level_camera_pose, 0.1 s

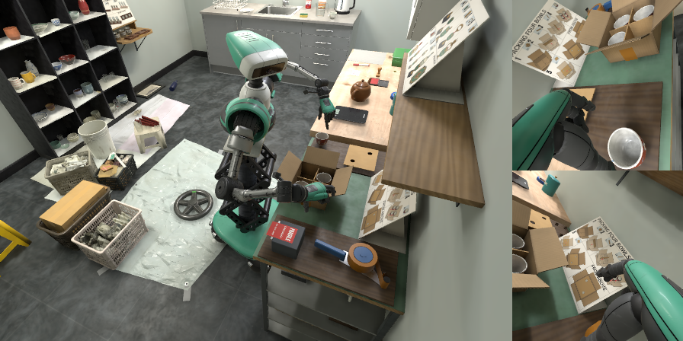R 209 840 739, 32 94 14, 84 -35 42, 96, tips 15 -12 123, 24 105 125, 6 106 125, -10 40 66, -21 39 60. L 353 926 1413, 0 100 -1, -27 1 96, 67, tips 15 9 124, 15 -102 125, 6 -44 74, -10 -40 66, -21 -39 59. Base. Camera 1930, -3 67 74, 100 4 0
R552710435532594514584465542096t500500500i500500500m500500500r500500500l500500500 L588732603500600499473501596067t500500500i500500500m500500500r500500500l500500500 B500500500

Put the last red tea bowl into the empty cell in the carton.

Rl500500499 L589740604500600500473500596066i500498500
